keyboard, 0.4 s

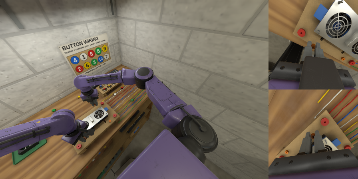R -283 536 370, 1 100 0, 97 -1 26, 13. L -272 537 146, 0 100 0, 34 0 94, 12. Base. Camera 630, 0 72 69, 100 0 0

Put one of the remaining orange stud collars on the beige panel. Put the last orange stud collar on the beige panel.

R> a1 f27 e5 x12 L> f27 e2 x12
